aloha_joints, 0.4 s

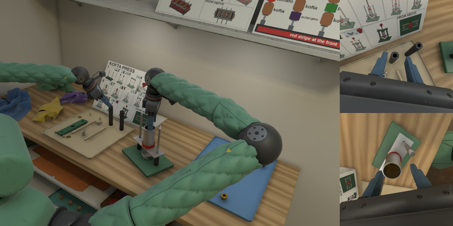R joints -29 127 49 116 123 -87 -42, 623 -305 212, 1 0 -100, -100 -1 -1, 63. L joints 118 32 -109 96 -68 44 2, 862 -26 147, 34 -55 -77, -85 -53 0, 40. Torso joints 385. Base. Camera -399 -463 843, 87 7 -48, 14 -98 11
[2.061, 0.558, -1.906, 1.682, -1.194, 0.768, 0.031, 0.36, -0.502, 2.211, 0.848, 2.022, 2.152, -1.517, -0.727, 0.57, 0.385, 0.000, 0.000, 0.000]

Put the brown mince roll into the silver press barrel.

[2.060, 0.557, -1.905, 1.680, -1.192, 0.769, 0.029, 0.36, -0.373, 2.095, 0.864, 2.056, 2.194, -1.675, -0.750, 0.52, 0.385, 0.000, 0.000, 0.001]
